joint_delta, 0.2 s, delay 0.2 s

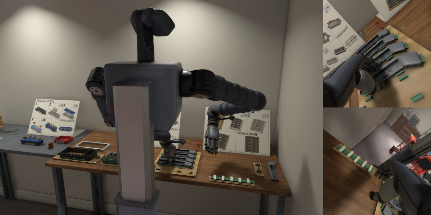R joints 62 49 -91 92 96 -96 -137, 379 -280 120, 0 0 -100, -100 -1 0, 45, tips 15 17 124, 21 77 125, 4 76 125, -13 77 122, -27 79 109. L joints 42 14 -102 100 2 -84 100, 367 -37 31, 0 0 -100, -100 5 0, 31, tips 15 -23 124, 21 -69 125, 4 -69 126, -13 -69 122, -28 -65 109. Torso joints 841. Base. Camera -929 -317 705, 94 24 -25, 25 -97 -2

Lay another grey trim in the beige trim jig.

R501501500501500499501499t500499500i500500500r500500500l500500500 L516503501528515478499485t500484496i500509498m500505499r500502499l500499500 B500500500
